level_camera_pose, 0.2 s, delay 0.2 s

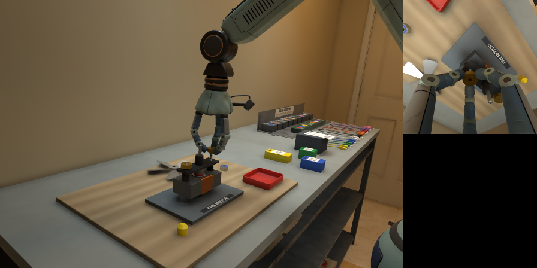R 41 212 738, 0 100 0, -38 0 -92, 22, tips 0 -19 146, 17 10 147, -16 9 146. Base. Camera 353, 2 24 97, 100 -7 0
R510553435500600500462500408022t500500500i500500500m500500500 B500500500

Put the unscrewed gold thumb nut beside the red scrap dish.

R510552434500600500462500408007t500508497i489493495m508496496
